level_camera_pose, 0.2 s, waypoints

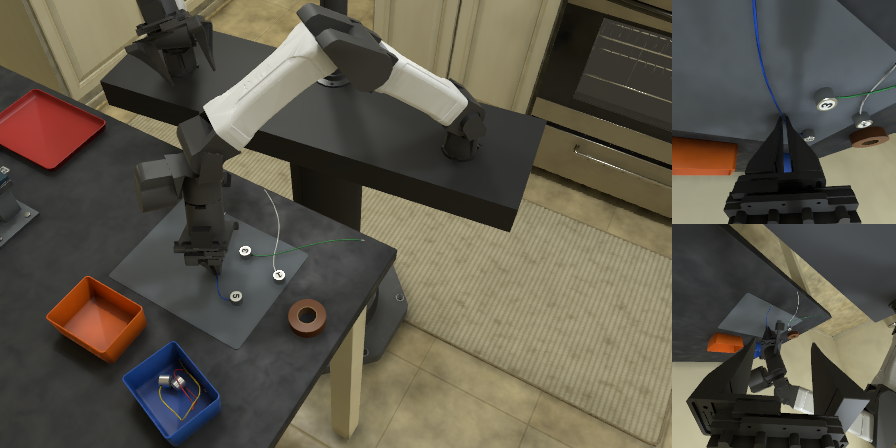R -249 671 849, 32 78 -54, 95 -26 20, 75. L -202 859 573, 1 89 -46, 100 0 2, 5. Camera 876, 0 79 61, 100 0 0
R438668462532578446595474520075 L450715393501589454600500502005

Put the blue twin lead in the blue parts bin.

L449715393501589454600500502000
